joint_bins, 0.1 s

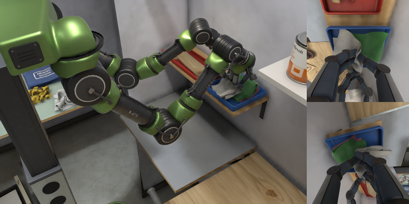R joints 3 32 108 4 -89 -169, 674 -226 1288, 19 16 -97, -97 17 -16, 0, tips 0 -5 146, 12 0 146, -12 7 148. L joints -33 43 84 -13 -77 -151, 679 -146 1287, 16 -22 -96, 98 -7 18, 0, tips 0 6 145, 12 -8 146, -12 -10 146. Torso joints 816. Base. Camera -50 -884 1997, 35 68 -64, 86 -50 -7

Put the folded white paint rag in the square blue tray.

128 129 126 128 129 128 0 128 128 128 128 128 128 128 128 128 129 129 126 130 128 128 0 128 128 128 128 128 128 128 128 128 128 128 128 128
